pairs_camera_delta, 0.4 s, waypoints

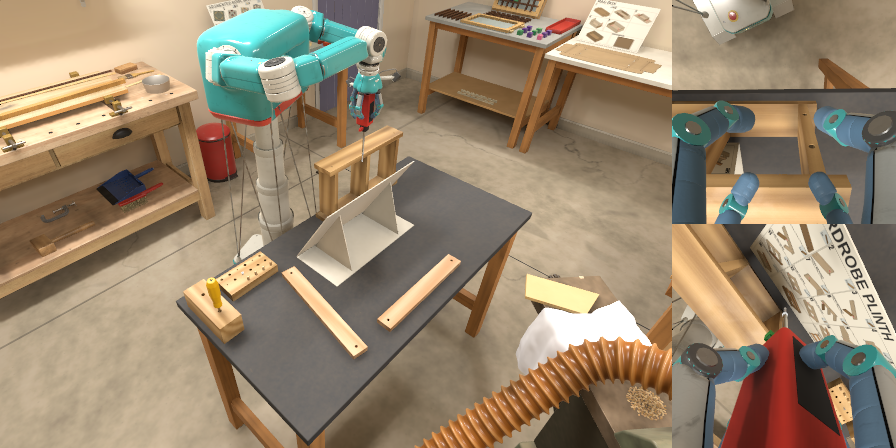R 94 -347 1317, -1 75 66, -54 55 -64, 35, tips 0 -22 123, 23 0 122, 0 26 122, -26 0 123. L 110 -425 1659, -1 76 64, 0 -65 76, 56, tips 0 35 123, 34 0 123, 0 -35 123, -35 0 123. Base. Camera 1033, 1 -76 -65

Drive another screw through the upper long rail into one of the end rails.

R: position x=+34 y=-32 z=+10 rotation rx=-0.1 ry=+0.2 rz=-0.3 grip=-15 thumb thumb_x=+0 thumb_y=+34 thumb_z=-23 index index_x=-42 index_y=+0 index_z=-37 middle middle_x=+0 middle_y=-45 middle_z=-37 ring ring_x=+45 ring_y=+0 ring_z=-37 | L: position x=-1 y=+0 z=+0 rotation rx=-0.3 ry=+0.1 rz=+0.3 grip=+1 thumb thumb_x=+0 thumb_y=+0 thumb_z=-1 index index_x=+0 index_y=+0 index_z=+0 middle middle_x=+0 middle_y=+0 middle_z=+0 ring ring_x=+0 ring_y=+0 ring_z=+0 | base forward=+1 left=+0 turn_left=+0.0
